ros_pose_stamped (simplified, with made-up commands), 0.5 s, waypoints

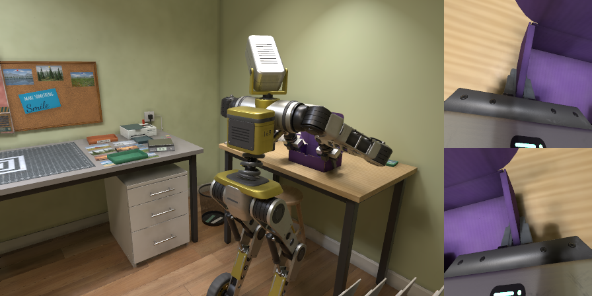R 463 -129 25, 56 -8 -83, -14 -99 0, 9. L 494 94 24, 56 -8 -82, -13 -99 0, 9. Base. Camera -928 -712 531, 67 68 -29, 71 -70 1
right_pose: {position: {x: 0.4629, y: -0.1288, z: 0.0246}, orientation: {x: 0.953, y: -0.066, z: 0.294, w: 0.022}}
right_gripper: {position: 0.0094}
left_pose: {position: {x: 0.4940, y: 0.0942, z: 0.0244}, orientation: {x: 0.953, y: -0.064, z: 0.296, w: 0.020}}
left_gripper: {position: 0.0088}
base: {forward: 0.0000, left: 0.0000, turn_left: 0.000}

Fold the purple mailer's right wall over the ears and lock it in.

right_pose: {position: {x: 0.4629, y: -0.1288, z: 0.0247}, orientation: {x: 0.953, y: -0.066, z: 0.295, w: 0.021}}
right_gripper: {position: 0.0092}
left_gripper: {position: 0.0045}
